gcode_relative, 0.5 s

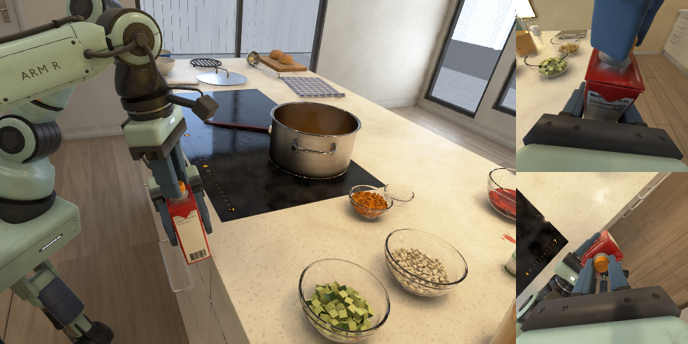R 406 73 178, 18 10 -98, 22 -97 -6, 26. L 428 79 83, 69 -65 -32, -72 -66 -20, 51. Camera 668 -309 479, -26 82 -51, 93 35 8

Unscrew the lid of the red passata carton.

T1 G91 G1 X-5.5 Y-2.7 Z16.4 A0.0 B0.0 C0.0 S0.2
T2 G91 G1 X1.4 Y4.9 Z0.8 A0.1 B0.1 C0.5 S45.1
